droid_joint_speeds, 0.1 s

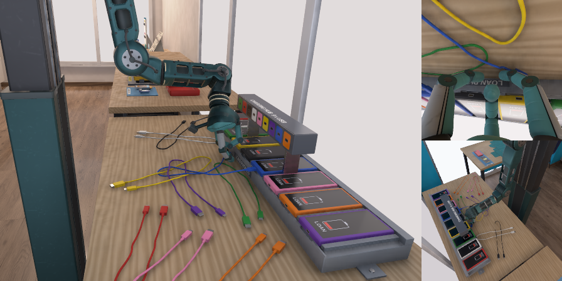R joints 0 1 84 -40 -96 -43, 407 -100 23, 31 -19 -93, 64 77 5, 31, tips 0 -25 147, 21 12 153, 19 -11 99. Torso joints 825. Base. Camera 61 -925 412, 29 89 -36, 95 -30 4

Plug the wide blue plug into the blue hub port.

[-0.09, -0.13, 0.12, 0.02, -0.05, 0.07, 0.78, 0.000, 0.000, 0.000, -0.014, -0.002, -0.014, 0.000, 0.000, 0.000, 0.000, 0.000, 0.000, 0.00]
